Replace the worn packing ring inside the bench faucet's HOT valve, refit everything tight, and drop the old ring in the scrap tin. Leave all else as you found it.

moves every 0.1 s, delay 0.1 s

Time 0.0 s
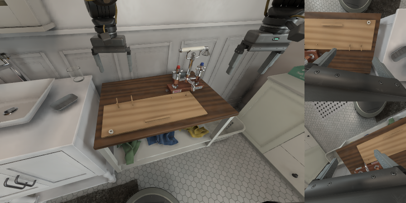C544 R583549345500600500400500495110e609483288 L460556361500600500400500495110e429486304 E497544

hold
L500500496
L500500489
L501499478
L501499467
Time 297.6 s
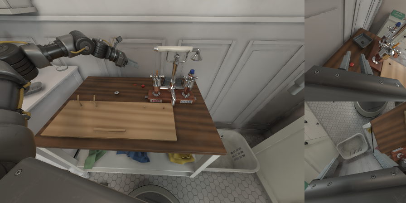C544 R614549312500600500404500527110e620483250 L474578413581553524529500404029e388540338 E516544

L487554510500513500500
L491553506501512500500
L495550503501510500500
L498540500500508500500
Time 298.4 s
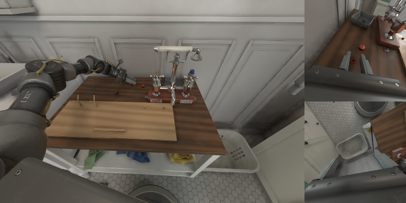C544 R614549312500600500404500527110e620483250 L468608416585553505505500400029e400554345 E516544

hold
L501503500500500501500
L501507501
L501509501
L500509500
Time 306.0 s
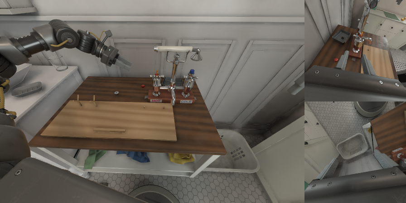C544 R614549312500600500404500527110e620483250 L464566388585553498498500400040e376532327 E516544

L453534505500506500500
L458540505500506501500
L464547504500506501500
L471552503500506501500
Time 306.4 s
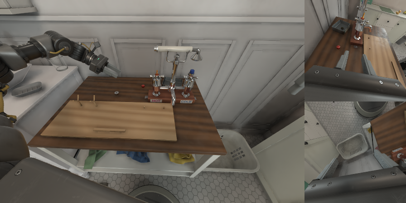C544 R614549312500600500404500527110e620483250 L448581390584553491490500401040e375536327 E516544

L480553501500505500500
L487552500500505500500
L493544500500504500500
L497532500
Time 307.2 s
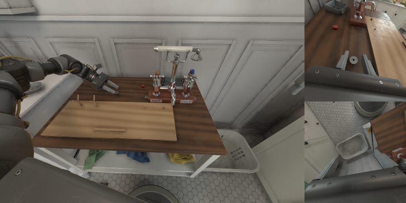C544 R614549312500600500404500527110e620483250 L441605390583553485482500402040e379545332 E516544

hold
L501506500
L502512500500500499500
L501516500
L501515500
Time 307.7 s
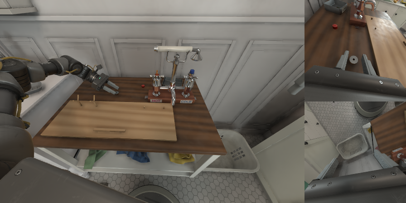C544 R614549312500600500404500527110e620483250 L441607390583553485482500402040e379546332 E516544

L500510500
hold
L500500500500500500500
L500499500500500500470
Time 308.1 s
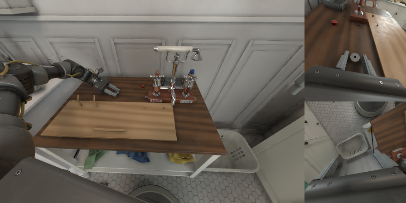C544 R614549312500600500404500527110e620483250 L442611390584553485482500402040e379549332 E516544

hold
L500500500
hold
hold
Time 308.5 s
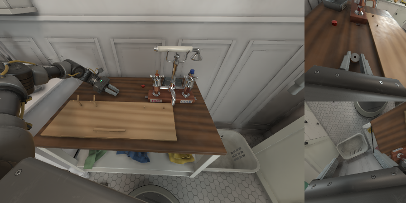C544 R614549312500600500404500527110e620483250 L442611390584553485482500402026e379549332 E516544

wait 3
L500493500500499500500
L500484501500497500500
L502469502500491500500
L504458502499486500500
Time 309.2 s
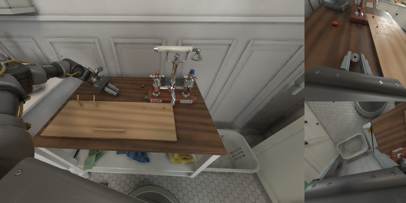C544 R614549312500600500404500527110e620482250 L442608390584553486484500401026e378547331 E516544

L508449502500482500500
L512447501500480500500
L517450501500479500500
L520453501500478499500e483491479
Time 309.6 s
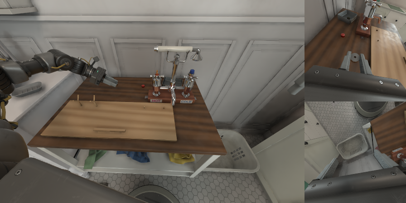C544 R614549312500600500404500527110e620483250 L445589391584553507509500400026e366543320 E516544

L525458500500479499500
L528461498500479499500
L531467497500479500500
L532472497500478500500
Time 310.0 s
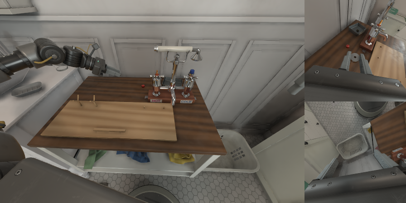C544 R614549312500600500404500527110e620483250 L453574391580553528533500406026e364540316 E516544

L534476497500479500500
L536479497500479500500
L539482496500479500500
L542485495500478500500e540466527
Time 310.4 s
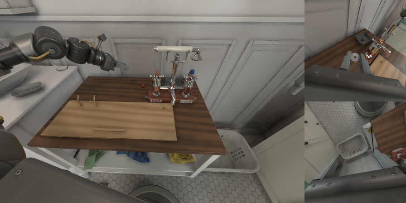C544 R614549312500600500404500527110e620482250 L466565390569553549558499419026e368535320 E516544

L544487494500478500500
L546489493500478500500
L550492492500479500500
L552495492500479500500e594447522
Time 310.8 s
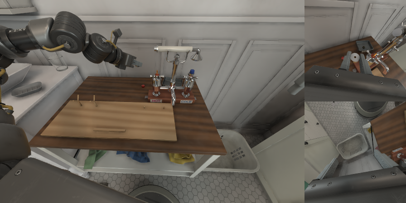C544 R614549312500600500404500527110e620482250 L485559387550553569581499442026e393517333 E516544

L549499492500479500500
L541503493500481501500e594458502
L526509495500486500500e570473496
L512511498500490500500e545484495
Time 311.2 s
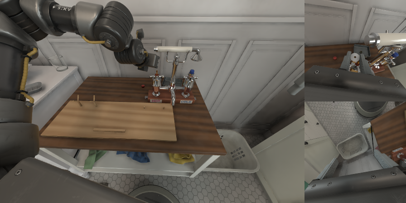C544 R614550312500600500404500527110e620483250 L501559385533553578592500461026e421503337 E516544

L502509500e521494497
hold
hold
hold
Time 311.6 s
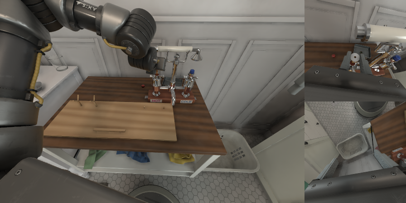C544 R614549312500600500404500527110e620482250 L505562384526553581595500470026e433499335 E516544

L500500499
L500501499
L500502499e504495497
L500503499e505493495
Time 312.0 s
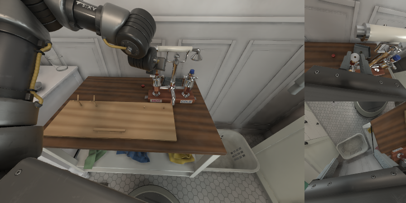C544 R614549312500600500404500527110e620482250 L505562384526553581595500470026e433499335 E516544

L500504499e505493495
L500505499
L500505500
L500506500500500500500
